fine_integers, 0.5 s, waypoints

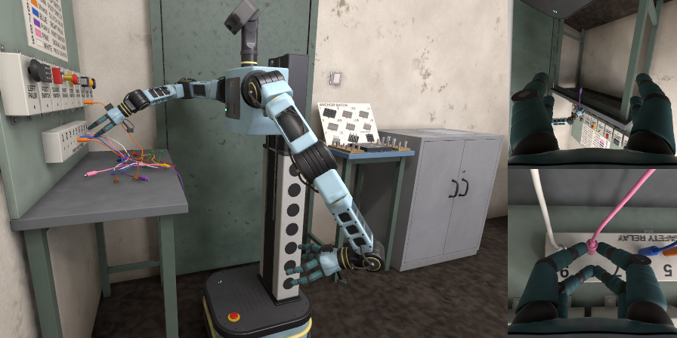R 623 -269 956, 82 3 -58, -4 100 0, 9, tips 19 -13 130, 19 12 130, -19 6 128, -19 -5 128. L 3 365 605, 64 -67 -39, 68 72 -12, 112, tips 19 66 131, 19 -66 131, -19 -66 131, -19 66 131. Base. Camera 420 1070 1101, -34 -91 -24, -94 34 2
62264,-26921,95645,-396,21833,187,871,1854,-1295,12994,1857,1196,12976,-1857,635,12786,-1857,-518,12765,253,36514,60475,6665,19093,-6088,11170,1857,6604,13107,1857,-6609,13104,-1857,-6609,13104,-1857,6606,13105,0,0,0

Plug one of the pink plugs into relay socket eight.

62270,-26948,95644,-422,21909,124,55,1857,-321,12637,1857,-457,12237,-1857,-262,12347,-1857,342,12397,279,36522,60470,6665,19089,-6088,11170,1857,6611,13104,1857,-6607,13105,-1857,-6607,13105,-1857,6615,13101,-14,-19,0
